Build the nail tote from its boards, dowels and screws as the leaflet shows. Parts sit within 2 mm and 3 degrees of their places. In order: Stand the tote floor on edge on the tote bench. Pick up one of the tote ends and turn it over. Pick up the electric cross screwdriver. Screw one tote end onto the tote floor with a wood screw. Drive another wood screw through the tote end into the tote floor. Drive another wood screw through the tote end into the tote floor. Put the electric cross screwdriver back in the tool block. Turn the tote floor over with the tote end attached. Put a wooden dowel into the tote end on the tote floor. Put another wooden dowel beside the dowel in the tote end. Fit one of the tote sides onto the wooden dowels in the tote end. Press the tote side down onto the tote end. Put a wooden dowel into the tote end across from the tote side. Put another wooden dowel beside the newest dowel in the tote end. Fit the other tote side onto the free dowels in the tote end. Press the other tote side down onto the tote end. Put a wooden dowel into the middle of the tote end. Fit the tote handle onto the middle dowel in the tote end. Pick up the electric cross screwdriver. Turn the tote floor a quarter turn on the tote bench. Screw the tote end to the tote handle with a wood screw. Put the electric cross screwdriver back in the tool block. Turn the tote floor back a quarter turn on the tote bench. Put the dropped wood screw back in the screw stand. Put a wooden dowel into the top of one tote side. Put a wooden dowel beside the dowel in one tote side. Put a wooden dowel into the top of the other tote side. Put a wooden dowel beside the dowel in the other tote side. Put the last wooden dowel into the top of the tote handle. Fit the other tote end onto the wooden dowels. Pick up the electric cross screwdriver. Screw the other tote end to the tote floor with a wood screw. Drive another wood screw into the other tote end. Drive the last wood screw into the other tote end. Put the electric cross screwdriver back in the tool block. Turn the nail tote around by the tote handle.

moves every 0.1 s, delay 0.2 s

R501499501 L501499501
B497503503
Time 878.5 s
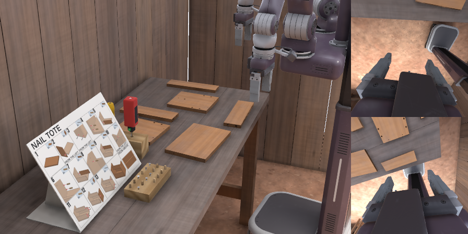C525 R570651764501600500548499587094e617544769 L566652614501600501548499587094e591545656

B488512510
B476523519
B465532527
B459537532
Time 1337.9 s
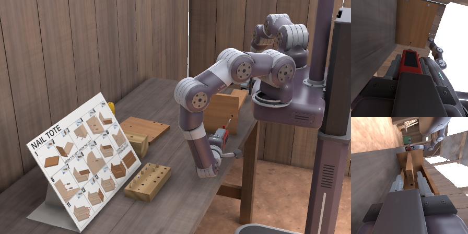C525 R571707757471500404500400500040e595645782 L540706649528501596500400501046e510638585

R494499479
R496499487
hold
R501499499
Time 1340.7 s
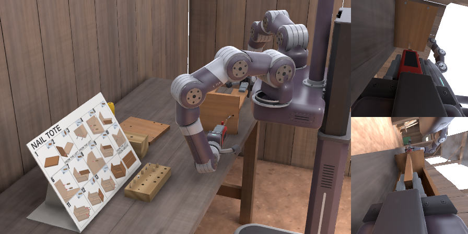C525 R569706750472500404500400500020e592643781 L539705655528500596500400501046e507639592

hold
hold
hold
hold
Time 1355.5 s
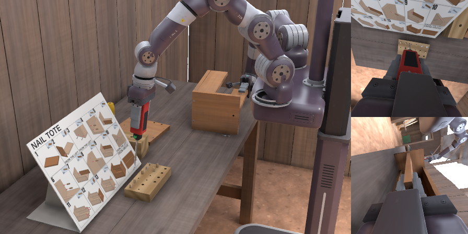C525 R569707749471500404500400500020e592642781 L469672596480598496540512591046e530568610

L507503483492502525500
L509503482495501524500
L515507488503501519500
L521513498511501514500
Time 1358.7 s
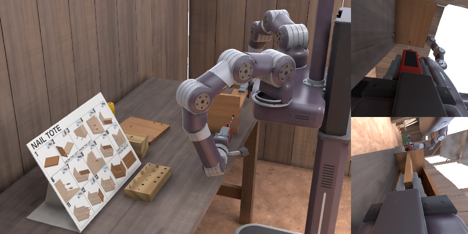C525 R569707749471500404500400500020e592642781 L544705650525500597500400500046e511639583

L500499499
hold
hold
L500500502501501500500
L499500504501502500500
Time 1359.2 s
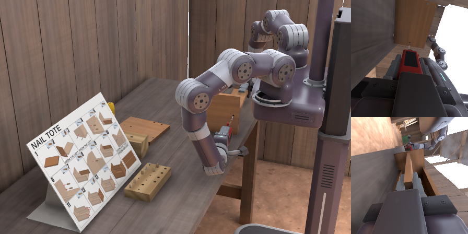C525 R569707749471500404500400500020e592642781 L544705651525500597500400501046e511639583

L499499505
L500499505
L502499505
L502499503
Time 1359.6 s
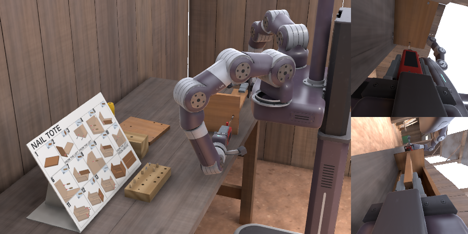C525 R569707749471500404500400500020e592642781 L543705653526500596500400500046e509640587

L501499501
L501499500
hold
hold
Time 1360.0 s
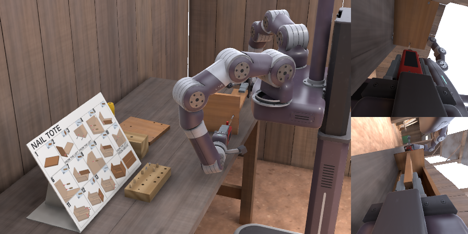C525 R569707749471500404500400500020e592642781 L544705654526500596500400500046e508640588

L502499503
L503499508
L504499510
L504499510
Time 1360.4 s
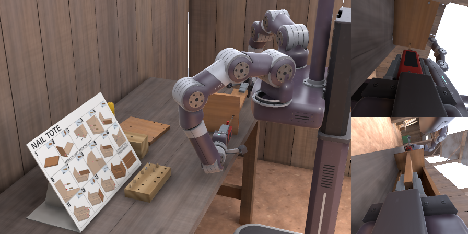C525 R569707749471500404500400500020e592642781 L544705656526500596500400500046e508641590

L504498508
L503498508501500500500
hold
hold
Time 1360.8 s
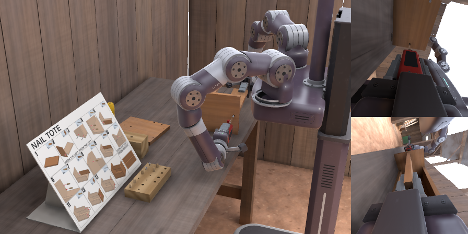C525 R569706749471500404500400500020e592643781 L545705658527500596500400500046e506641593

hold
hold
hold
hold
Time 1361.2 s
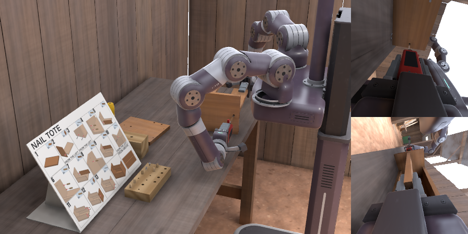C525 R569706750471500404500400500020e592643781 L545705659528500596500400500046e506641594

L503498506
L503498507
hold
L503498507
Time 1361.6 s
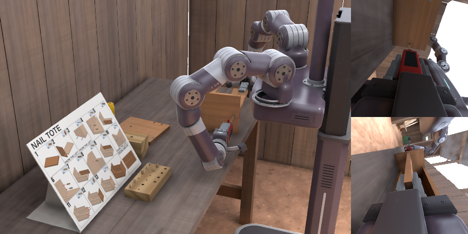C525 R569706750471500404500400500020e592643781 L545705659528500596500400500046e506641594

L503498507
L503498507
L503498507
L503498507
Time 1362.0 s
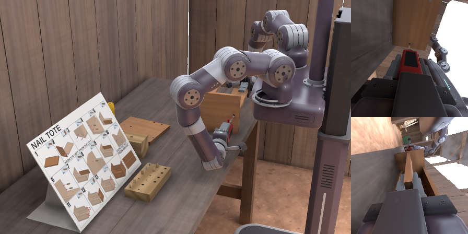C525 R569706750471500404500400500020e592643781 L545705659528500596500400500046e506641595

L503498507
L503498507
L503498508
hold
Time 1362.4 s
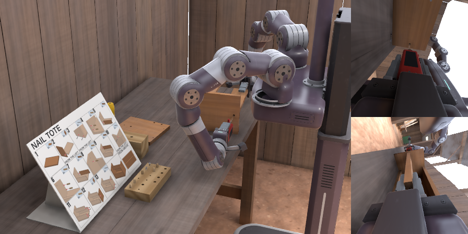C525 R569706750471500404500400500020e592643781 L545705660528500596500400500046e506641595

hold
L503498507
hold
hold
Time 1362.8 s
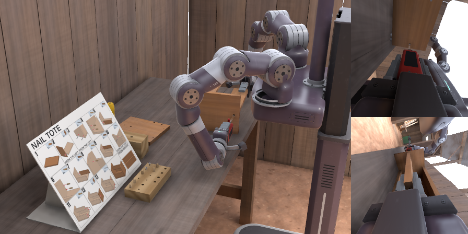C525 R569706750471500404500400500020e592643781 L545705660528500596500400500046e506641596

L503498506
hold
hold
hold
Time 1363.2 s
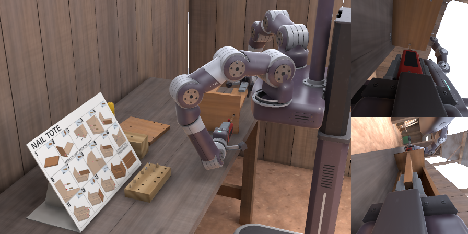C525 R569706750471500404500400500020e592643781 L545705661528500596499400500046e505641596

hold
L503498506
hold
L503498507
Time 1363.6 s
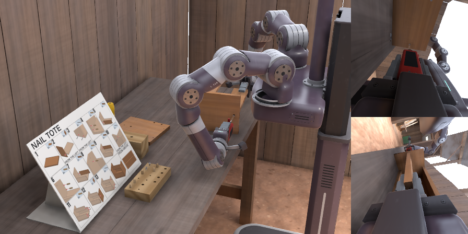C525 R569706750471500404500400500020e592643781 L545705661528500596499400500046e505641597

hold
L503498507
L503498507
L503498507
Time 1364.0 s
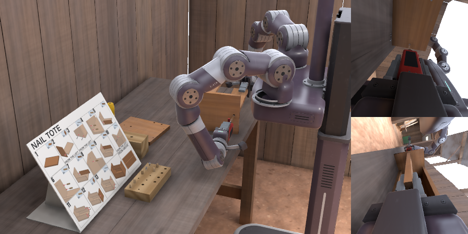C525 R569706750471500404501400500020e592643781 L546705661528500596499400500046e505641597

L504498508
hold
L503498507
hold
